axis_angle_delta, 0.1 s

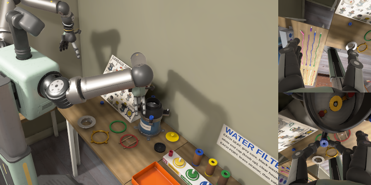R 527 -295 197, 0 1 -100, -57 -82 -1, 18, tips 0 -20 144, 23 87 140, 0 15 145, -23 89 140. L 477 236 348, 0 0 -100, 0 -100 0, 126, tips 0 76 145, 23 -74 147, 0 -74 147, -23 -74 147. Base. Camera -437 -1033 1201, 64 48 -60, 64 -76 7

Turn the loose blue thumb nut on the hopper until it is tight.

right position: 0.0 0.0 0.0; rotation: 0.00 0.01 -1.00 5.8; gripper: 0.3; thumb: 0.0 2.0 -0.8; index: 0.0 -0.7 0.4; middle: 0.0 -3.2 -1.7; ring: 0.0 -0.3 0.2
left position: 0.0 0.0 0.0
base: 0.0 0.0 0.0
